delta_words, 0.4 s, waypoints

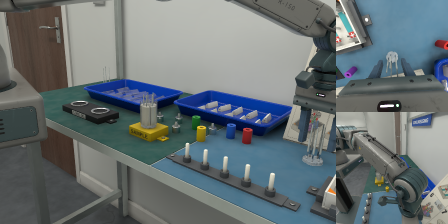R 327 253 581, 0 100 0, -63 0 78, 52. Base. Camera 304, 1 31 95, 100 -2 0

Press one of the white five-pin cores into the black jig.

R right 0 close 40 B500500500
